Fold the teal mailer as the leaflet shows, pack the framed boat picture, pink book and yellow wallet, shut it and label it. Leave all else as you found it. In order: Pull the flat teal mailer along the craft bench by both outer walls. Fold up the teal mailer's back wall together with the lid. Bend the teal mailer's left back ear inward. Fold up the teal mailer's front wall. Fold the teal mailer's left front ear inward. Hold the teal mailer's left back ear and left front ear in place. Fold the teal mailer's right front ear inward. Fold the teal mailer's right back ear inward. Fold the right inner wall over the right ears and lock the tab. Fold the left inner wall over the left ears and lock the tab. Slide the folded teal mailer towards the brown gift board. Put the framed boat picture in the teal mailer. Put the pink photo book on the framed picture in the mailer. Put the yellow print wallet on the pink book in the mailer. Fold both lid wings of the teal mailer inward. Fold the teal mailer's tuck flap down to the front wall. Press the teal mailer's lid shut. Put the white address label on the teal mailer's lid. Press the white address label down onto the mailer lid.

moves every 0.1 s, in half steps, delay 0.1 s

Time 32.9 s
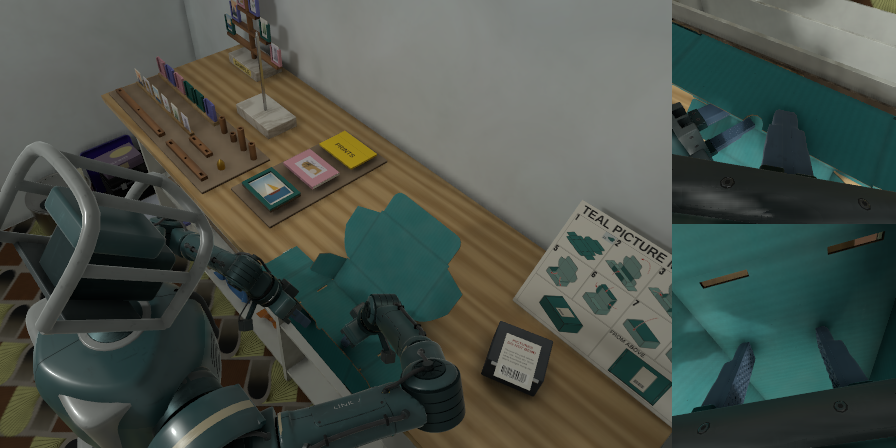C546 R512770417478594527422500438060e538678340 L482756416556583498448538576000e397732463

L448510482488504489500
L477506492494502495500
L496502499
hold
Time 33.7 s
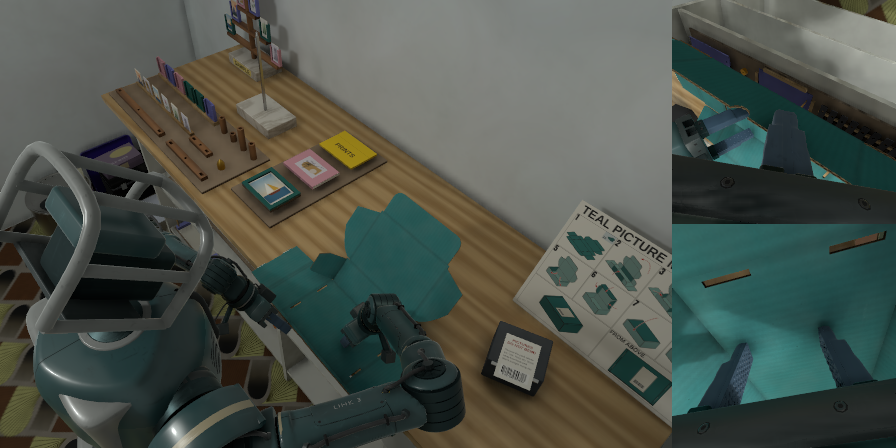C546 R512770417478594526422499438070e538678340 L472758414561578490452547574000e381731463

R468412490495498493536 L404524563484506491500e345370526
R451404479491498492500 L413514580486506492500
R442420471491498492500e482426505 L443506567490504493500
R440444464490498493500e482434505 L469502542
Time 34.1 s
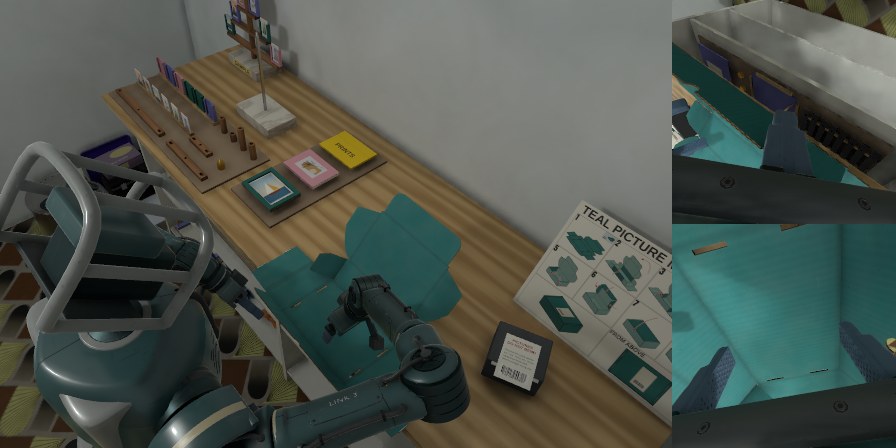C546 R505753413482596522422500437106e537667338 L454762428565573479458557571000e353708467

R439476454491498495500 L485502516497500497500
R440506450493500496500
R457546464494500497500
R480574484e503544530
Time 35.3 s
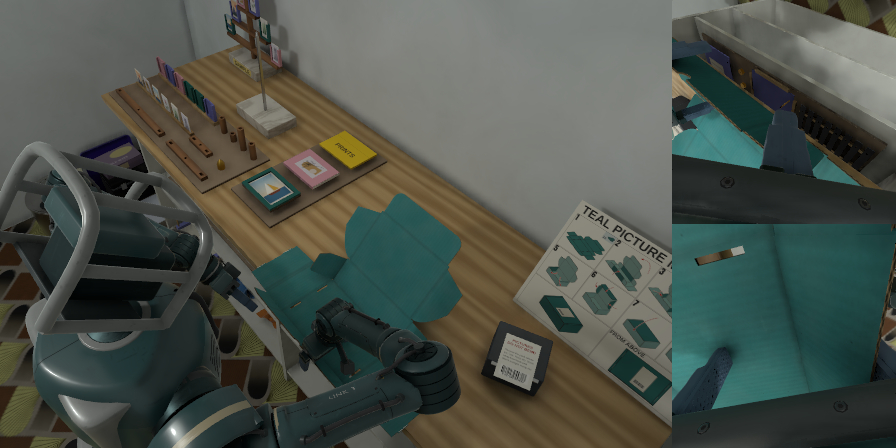C546 R494771406489598518423503437103e536674345 L451763431566572478459559569000e348699467

R507516504 L503500511
R507516504 L507502522
R506516503 L510502542
R504516501 L519500556500500503500
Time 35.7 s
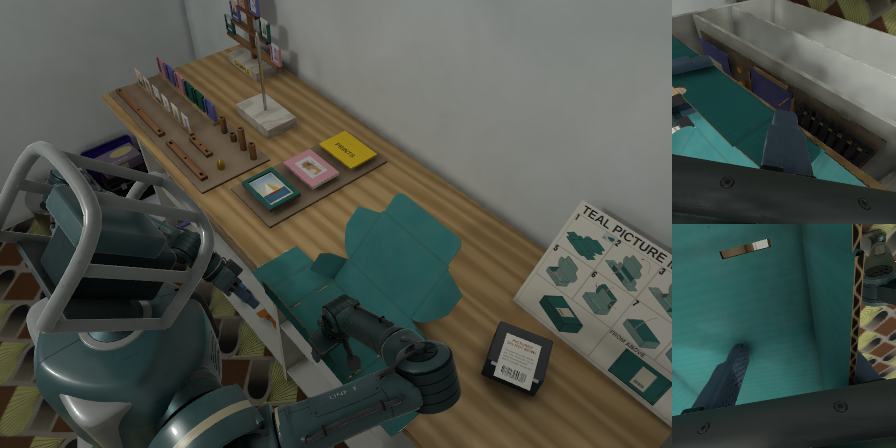C546 R498771409490598518423504437069e536675345 L452763434566572478459559569000e348699467

L535502557508498512500
L553504549514498523500
L564504537518496533500
R501516499 L566502526519496539500
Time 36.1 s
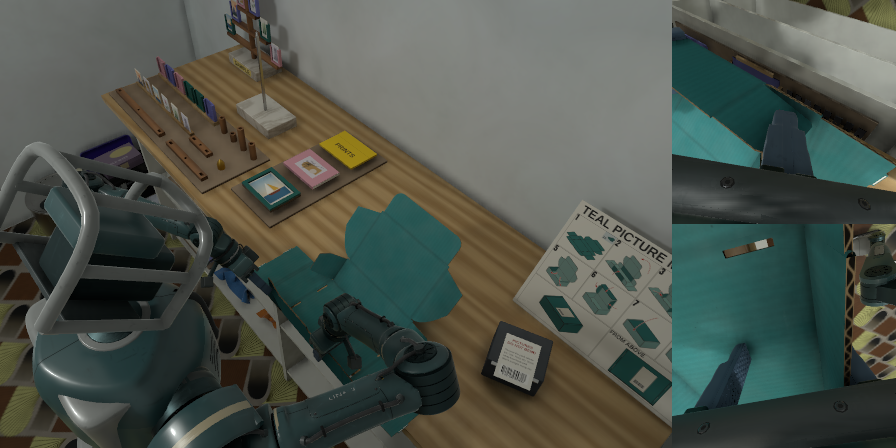C546 R498771409489598518423503437068e536675345 L460763445557580483452549573000e354703470

L568500506514498538500
L566500487507500534500
L558500469503500532500
L549500455504500531500
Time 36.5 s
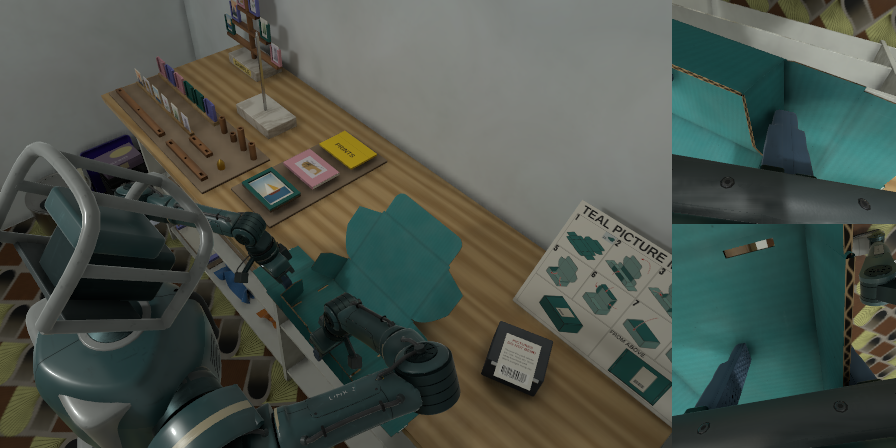C546 R498771409489598518422503437068e536675345 L474763444535593491442529576000e380716473

L534500442505500529500
L518502433504500525500e593506482
L500504435501500520500
L489502444499502513500
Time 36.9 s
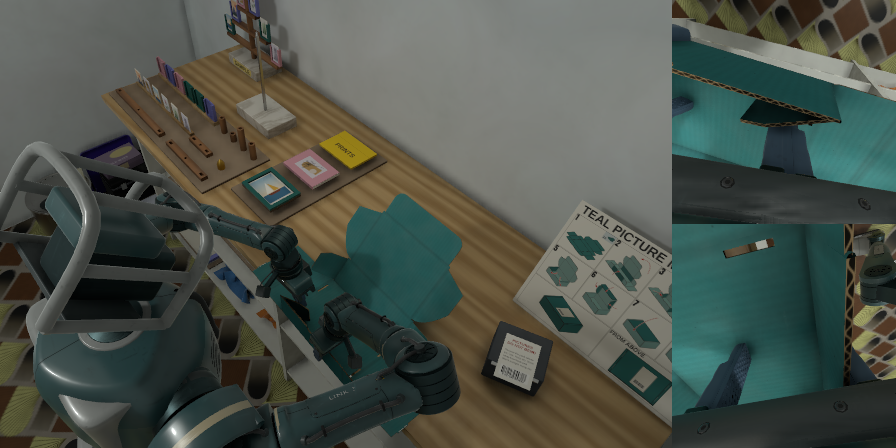C546 R498771409489598518423503437068e536675345 L479763432515599494437514577000e404719470

L489502465499502507500
L497502489
L507504525498500493500
L512502560498500485500
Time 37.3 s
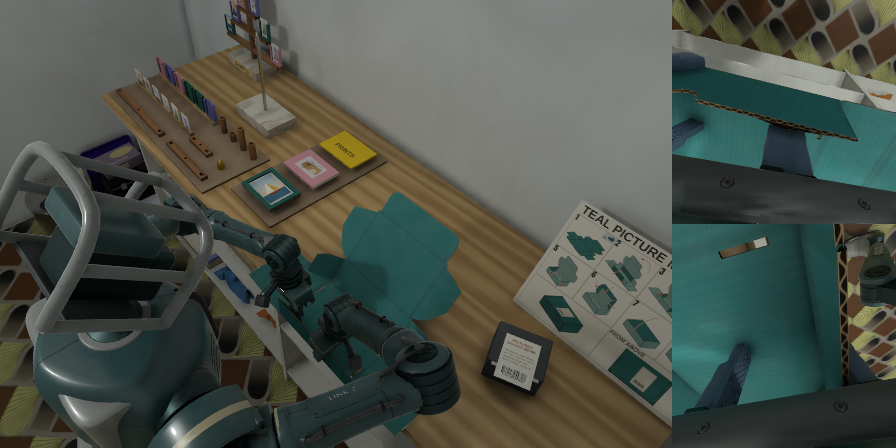C546 R498771409489598518423503436069e536675345 L478763427511599494437512577000e409720468

L499500581498500476500
L481496580496500472540
L466478567496500472500
L467456551498500476500
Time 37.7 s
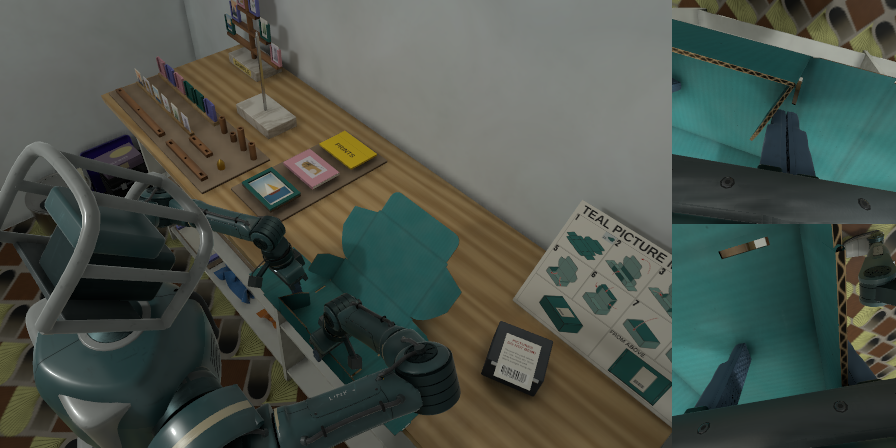C546 R498771409489598518423503436068e536675345 L476762442528596492440524576005e394718472

L487432537497502489500
L511420535496508502500
L537438545494524516500
L552468559488538525500
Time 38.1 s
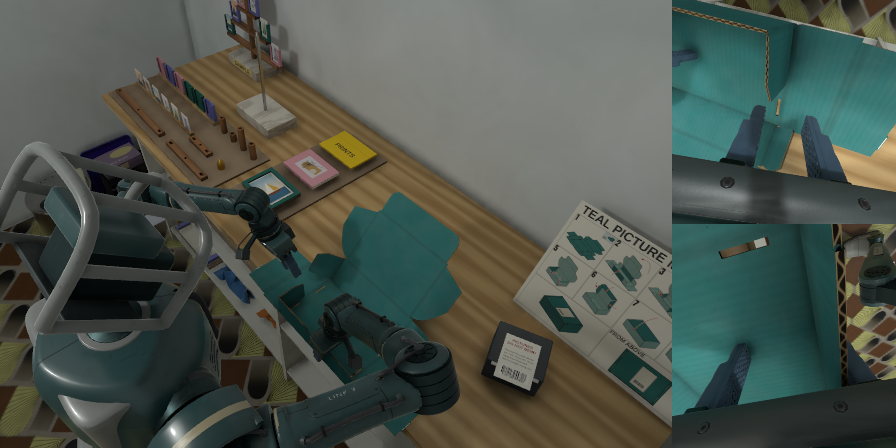C546 R498771409489598518423503436068e536675345 L475747450534593488445530578040e384711475

L559488563486544527500
L556496560486544527500
L541498544490534520500
L519500520495516509500
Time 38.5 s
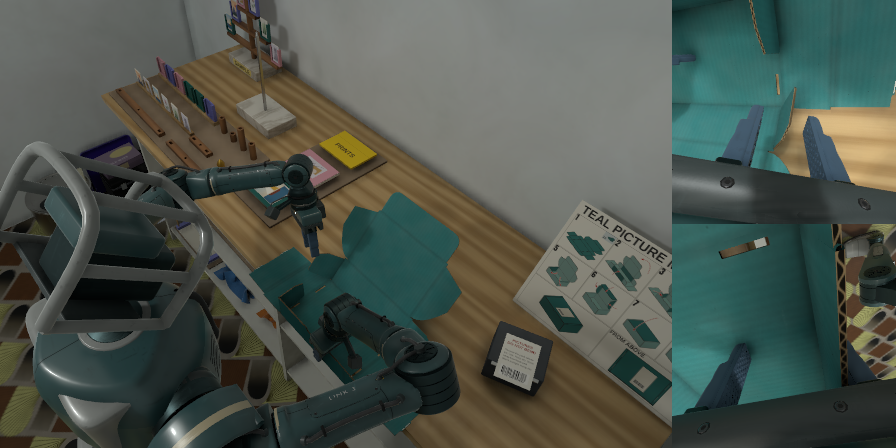C546 R498771409489598518423503436068e536675345 L486744463509595471465530589040e405706475

hold
L500504503
hold
L501522496500498500500
